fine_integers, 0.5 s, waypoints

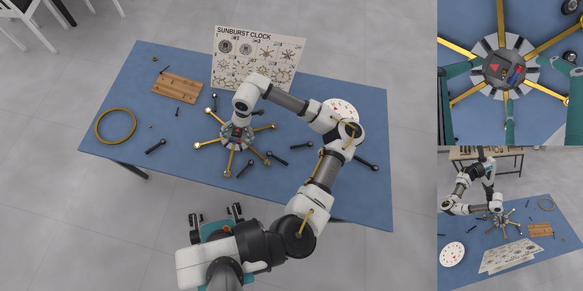R 506 -197 877, 0 0 -100, -87 50 0, 112, tips 0 -62 199, 54 31 200, -54 31 200. Base. Camera 140 -20 1753, 35 -8 -93, -22 -98 0
50629,-19699,87714,15688,-27158,26,11177,0,-6250,19948,5400,3097,19977,-5391,3083,19954,0,0,0

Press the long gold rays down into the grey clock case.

50636,-19230,87715,26427,-16916,14,11154,0,-6250,19971,5449,3112,19919,-5428,3094,19952,-17,3,2
